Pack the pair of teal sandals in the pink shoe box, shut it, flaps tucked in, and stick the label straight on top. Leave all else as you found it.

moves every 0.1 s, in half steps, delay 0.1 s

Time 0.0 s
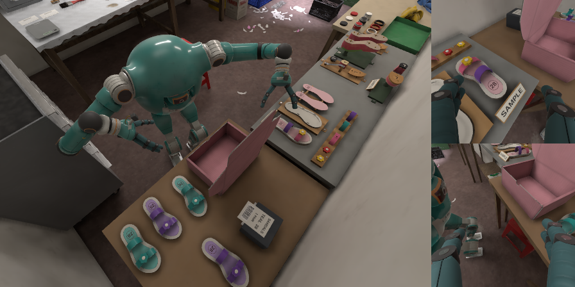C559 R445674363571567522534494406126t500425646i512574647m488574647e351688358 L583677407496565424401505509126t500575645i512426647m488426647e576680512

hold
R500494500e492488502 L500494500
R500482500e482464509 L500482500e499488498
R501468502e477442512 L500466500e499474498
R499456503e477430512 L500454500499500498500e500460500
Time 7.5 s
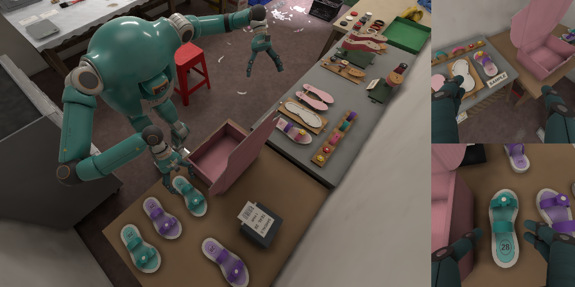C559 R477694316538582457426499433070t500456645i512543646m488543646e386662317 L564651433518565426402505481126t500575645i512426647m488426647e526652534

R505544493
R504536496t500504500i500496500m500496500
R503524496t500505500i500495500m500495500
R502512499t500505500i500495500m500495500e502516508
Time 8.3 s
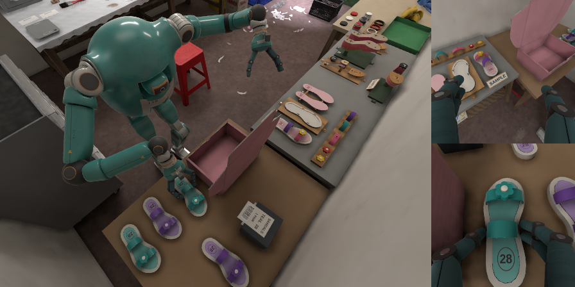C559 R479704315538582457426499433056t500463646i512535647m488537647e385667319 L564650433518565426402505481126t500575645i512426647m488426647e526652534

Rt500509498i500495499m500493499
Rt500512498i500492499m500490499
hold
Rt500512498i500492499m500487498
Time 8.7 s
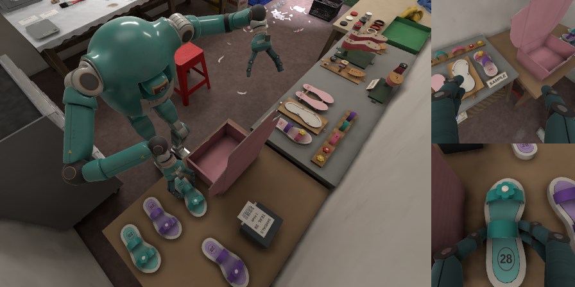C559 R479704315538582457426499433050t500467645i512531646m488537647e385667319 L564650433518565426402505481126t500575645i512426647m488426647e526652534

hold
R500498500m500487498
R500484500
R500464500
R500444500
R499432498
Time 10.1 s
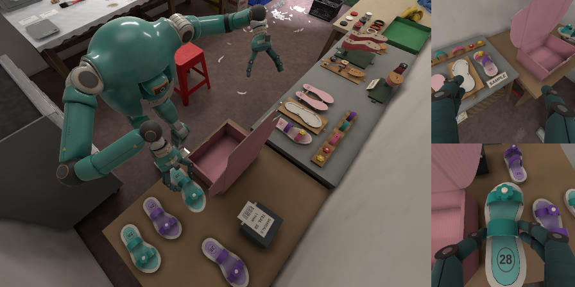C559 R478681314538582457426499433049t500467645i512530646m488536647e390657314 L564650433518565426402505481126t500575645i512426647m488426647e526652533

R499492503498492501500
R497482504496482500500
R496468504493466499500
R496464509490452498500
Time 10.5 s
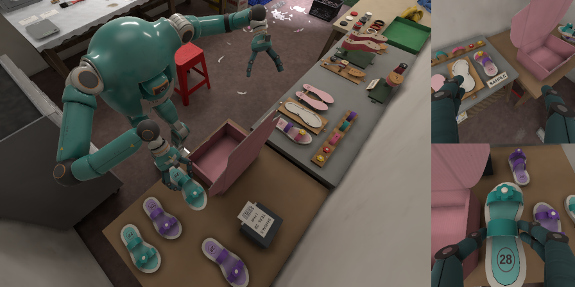C559 R478677315543581460436497423049t500467645i512530646m488536647e386654314 L564650433518565426402505481126t500575645i512426647m488426647e526652533

R504466516490444498500
R513476521490442498500e463474498
R524486526489440496500e475482499
R530496530489440496500
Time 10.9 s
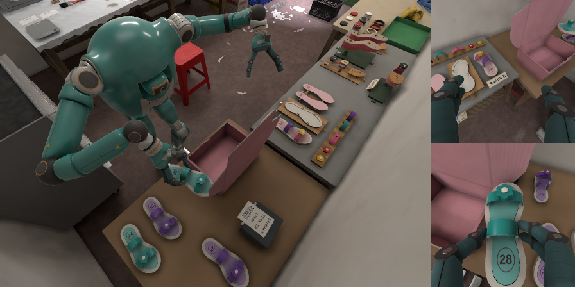C559 R481671320559577476475490404049t500467645i512530646m488536647e378649313 L564650433518565426402505481126t500575645i512426647m488426647e526652534

R534500532488440499500
R536496531487440497500
R536498531489440496500
R536498531489440496500
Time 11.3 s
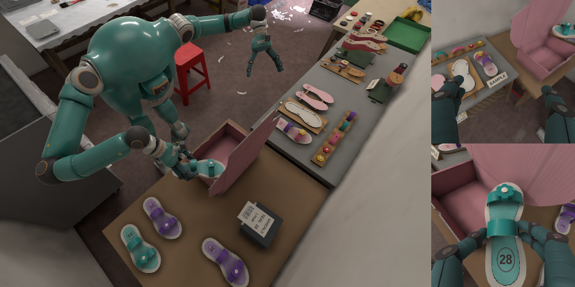C559 R489672328565576499519482404049t500467645i512530646m488536647e381649313 L564650433518565426402505481126t500575645i512426647m488426647e526652534

R539498530489442496500
R548500530490446498500
R564500530490452498500
R580500530492460497500
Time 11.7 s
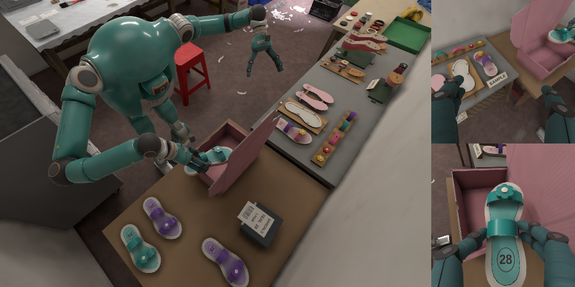C559 R500672335563575519555474421049t500467645i512530646m488536647e393651313 L564650433518565426402505481126t500575645i512426647m488426647e526652534

R588504528493466499500
R586512524495472498500
R568530515496482497500
R547548504497490499500
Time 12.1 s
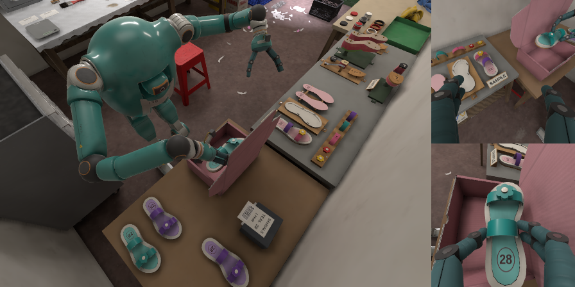C559 R518675340558576529570471435049t500467645i512530646m488536647e412653317 L564651433518565426402505481126t500575645i512426647m488426647e526652534

R527560496
R514566493499498498500
R507568492
R505562493
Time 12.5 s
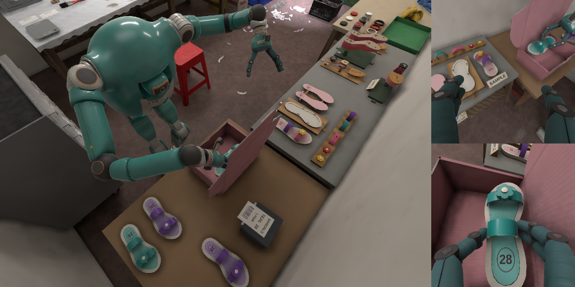C559 R522689339557576530572471437049t500467645i512530646m488536647e415659321 L564650433518565426402505481126t500575645i512426647m488426647e526652534

R503552496e496518506
R502542499
R499526498t500510498i500496499m500490499
R500514500t500507499i500497500m500493500
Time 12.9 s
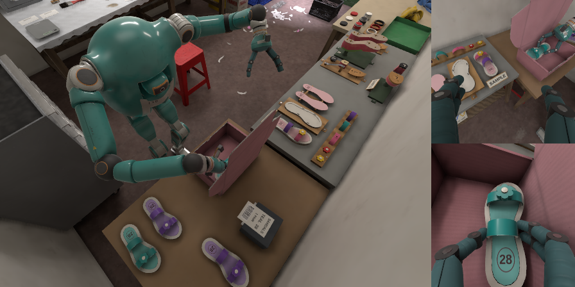C559 R523699338557576530572470437049t500467645i512530646m488536647e415663322 L564650433518565426402505481126t500575645i512426647m488426647e526652534

R500506500t500502500i500499500m500497500
R500502500t500499500i500501500m500501500
Rt500498500i500502500m500502500
Rt500497500i500504500m500503500
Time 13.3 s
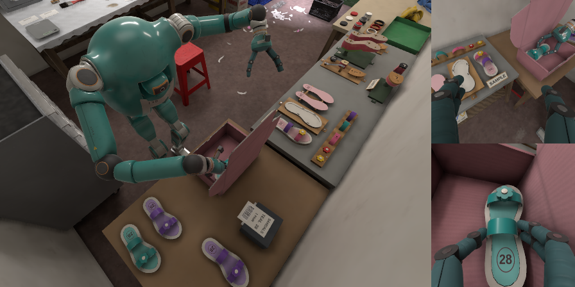C559 R523700338558576530572470437052t500465645i512531646m488537647e415663322 L564650433518565426402505481126t500575645i512426647m488426647e526652534

Rt500497500m500504500
hold
Rm500504500
Rt500498500i500502500m500505499
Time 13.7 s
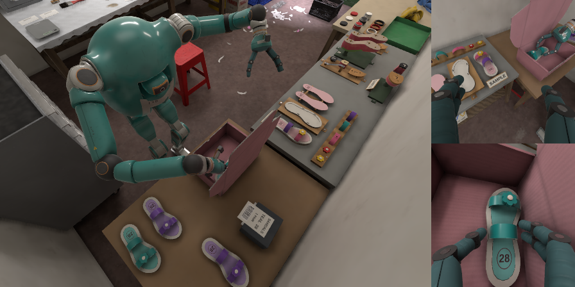C559 R523700338558576530572470437057t500463645i512534646m488539647e415663322 L564650433518565426402505481126t500575645i512426647m488426647e526652534

hold
Rm500504499
hold
Rm500503500
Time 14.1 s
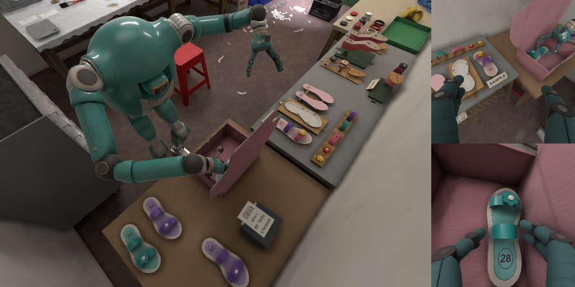C559 R523700338557576530572470437061t500461645i512536646m488542646e414663322 L564650433518565426402505481126t500575645i512426647m488426647e526652534

hold
hold
R498490501m500501500
R496476502
R493456504m500499501
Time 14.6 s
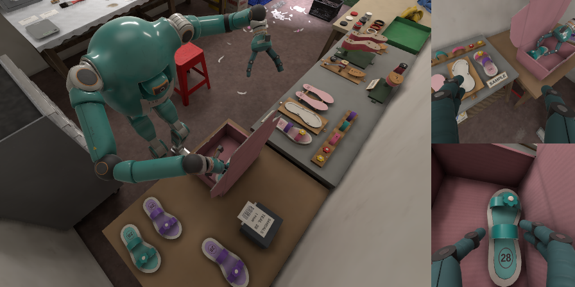C559 R522697338558576530572470437061t500461645i512536646m488543646e414662322 L564650433518565426402505481126t500575645i512426647m488426647e526652534

R489440505i500502500m500496500
R482424504t500499500m500495500
R473416500503502501500i500503500
R460422495503510501500
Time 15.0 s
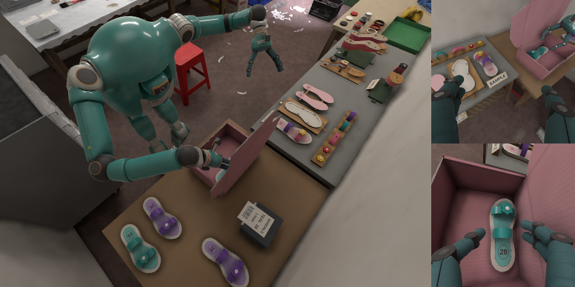C559 R518681339558576530571471436061t500461645i512537646m488539646e412656318 L564650433518565426402505481126t500575645i512426647m488426647e526652534

R448436490505522502500t500498500i500503500m500501500
R438460479510538502500m500501500
R431480474513554503500t500497500i500503500m500502500
R428494473515562504500t500498500e415486486
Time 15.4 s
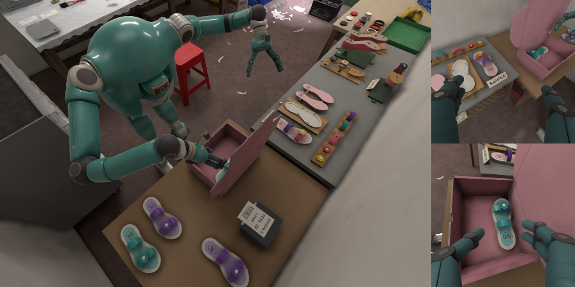C559 R505671335564575517551476417064t500459645i512540646m488540646e398652314 L564651433518565426402505481126t500575645i512426647m488426647e526652534

R428498473517564503500t500497500i500502500m500503500e420486493
R428498469515564504500t500498500m500502500
R428500467515562504500i500502500m500502500
R428504458514556502500
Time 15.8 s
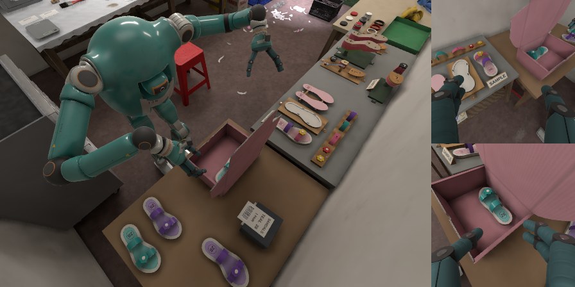C559 R489671328566575495507487401068t500456645i512542646m488542646e382649313 L564650433518565426402505481126t500575645i512426647m488426647e526652534

R429506446512546501500
R429512435508538503500
R429516428508532503500
R429516426507528501500e421462517
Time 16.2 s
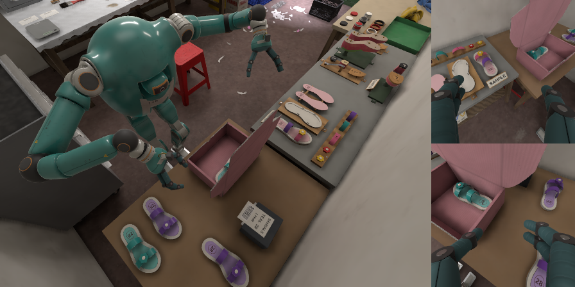C559 R473673313561577481477495403069t500456645i512543646m488543646e365645315 L564650433518565426402505481126t500575645i512426647m488426647e526652534

R429516424505528502500e425456520
R429516424505528502500e433454522
R429516424507528501500
R429516426507528501500
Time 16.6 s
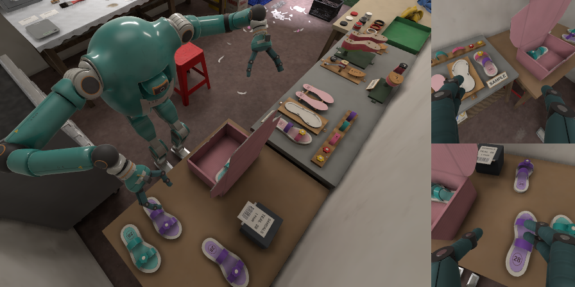C559 R457677296556578472457499410069t500456645i512543646m488543646e350634320 L564650433518565426402505481126t500575645i512426647m488426647e526652534

R429516426507528501500
R429516424505528502500
R429516424505528502500e474458520
R432516427505528502500e485464514
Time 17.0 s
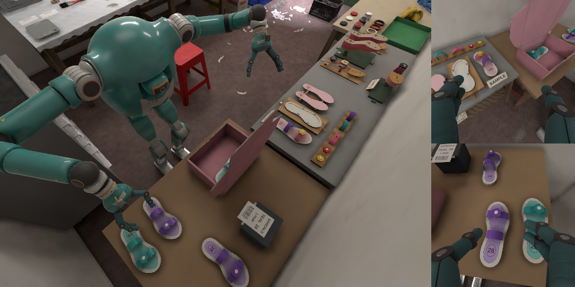C559 R441680280549580465439503421069t500456645i512543646m488543646e342625325 L564650433518565426402505481126t500575645i512426647m488426647e526652534

R437514433505526502500e487482511
R454512452505518502500e490494507
R469504469503512501500
R486504485
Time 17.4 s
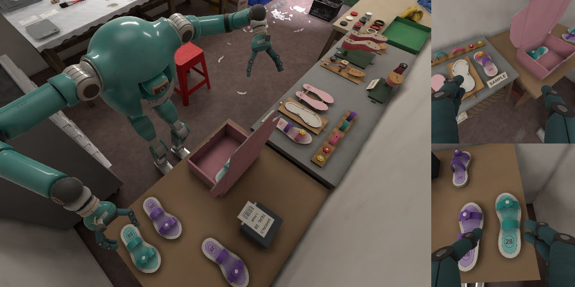C559 R430683268543582462428505431069t500456645i512543646m488543646e340623326 L564650433518565426402505481126t500575645i512426647m488426647e526652534

R496502496
hold
hold
R503510496
R505524493
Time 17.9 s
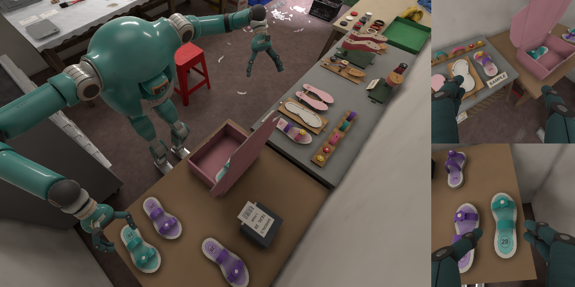C559 R429683267542582461427505431069t500456645i512543646m488543646e340623326 L564650433518565426402505481126t500575645i512426647m488426647e526652534

R508542489
R509554487
R511558486
R510554488499502498500i500499500
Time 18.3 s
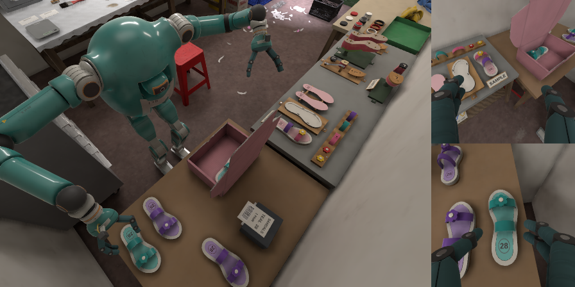C559 R431693265542582461427505431069t500456645i512543646m488543646e343634324 L564650433518565426402505481126t500575645i512426647m488426647e526652534

R508546494
R504538496500500500500t500504500i500495500m500496500
R503526496t500505500i500495500m500495500
R501514497t500505500i500495500m500495500
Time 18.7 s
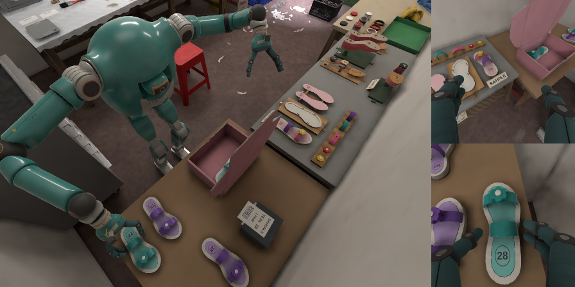C559 R433703263542582461427505432066t500458645i512540646m488541646e345642324 L564650433518565426402505481126t500575645i512426647m488426647e526652534

R500506500t500505500i500495500m500495500
Rt500505500i500495500m500495500
Rt500503500i500498500m500498500
Rt500506499i500495500m500495500
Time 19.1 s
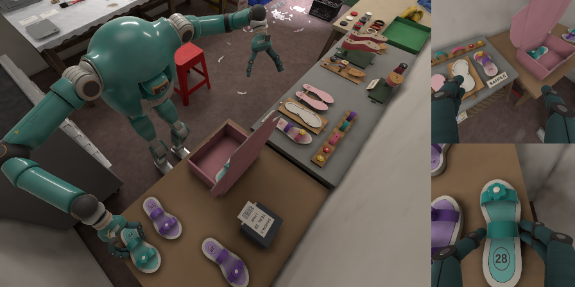C559 R433704263542582461427505432054t500464646i512535646m488536647e345643324 L564650433518565426402505481126t500575645i512426647m488426647e526652534

Rt500510498i500492499m500492499
Rt500512498i500491499m500490499
Rm500490498
Rt500512498i500493499m500487498
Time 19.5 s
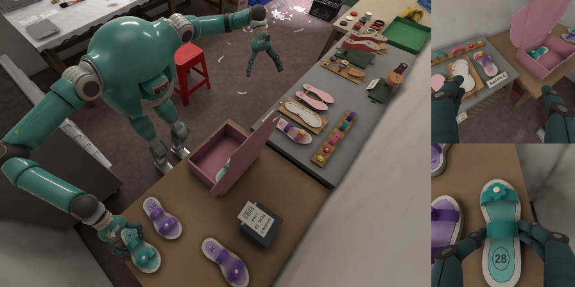C559 R433704263542582461427505432048t500467645i512530646m488535647e345643324 L564650433518565426402505481126t500575645i512426647m488426647e526652534

Ri500492499
R500496500
R500482500i500493499
R500464500
R500446500
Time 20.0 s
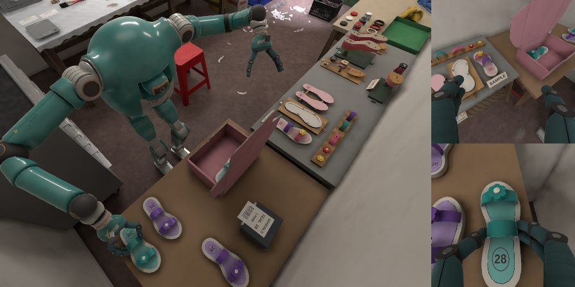C559 R433700263542582461427505432048t500467645i512530646m488534647e344640323 L564650433518565426402505481126t500575645i512426647m488426647e526652534

R500430500
R500426500
R501432502
R500448500e500460500
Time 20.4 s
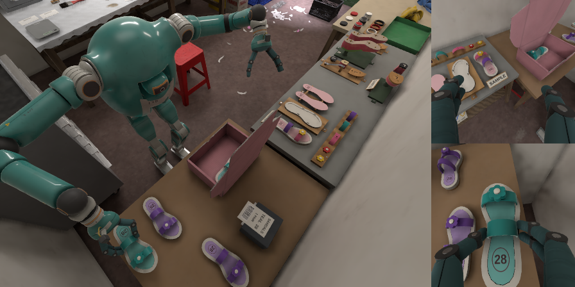C559 R433685263542582461427505432048t500467645i512530646m488534647e344631323 L564650433518565426402505481126t500575645i512426647m488426647e526652534

R500466500
R502484499
hold
hold
